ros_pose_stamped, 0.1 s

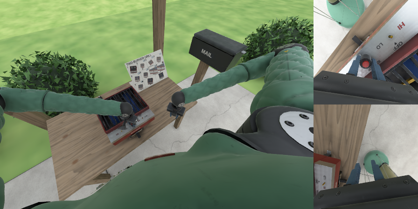R 419 -279 206, 0 0 -100, -71 -70 0, 32. L 496 27 156, 0 0 -100, 70 71 0, 31. Base. Head -21 56. Camera 130 -30 891, 52 -20 -83, -36 -93 0
right_pose: {position: {x: 0.4193, y: -0.2790, z: 0.2059}, orientation: {x: -0.922, y: 0.387, z: -0.002, w: 0.002}}
right_gripper: {position: 0.0322}
left_pose: {position: {x: 0.4959, y: 0.0267, z: 0.1555}, orientation: {x: -0.380, y: -0.925, z: 0.001, w: 0.001}}
left_gripper: {position: 0.0312}
base: {forward: 0.0000, left: 0.0000, turn_left: 0.000}
head: {pan: -0.372, tilt: 0.969}

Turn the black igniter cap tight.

right_pose: {position: {x: 0.4194, y: -0.2790, z: 0.2059}, orientation: {x: -0.922, y: 0.387, z: -0.002, w: 0.002}}
left_pose: {position: {x: 0.4962, y: 0.0262, z: 0.1564}, orientation: {x: -0.383, y: -0.924, z: 0.001, w: 0.001}}
left_gripper: {position: 0.0502}
head: {pan: -0.371, tilt: 0.968}
